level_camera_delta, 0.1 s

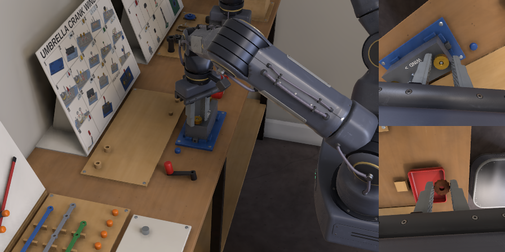R 126 900 1604, 0 100 0, 97 0 -26, 26. L 34 942 1313, 0 100 0, -80 0 -61, 32. Base. Camera 1010, 1 59 81, 100 -1 0

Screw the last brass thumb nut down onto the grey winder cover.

R500500500500500500490 L500500502500443500500 B500500500
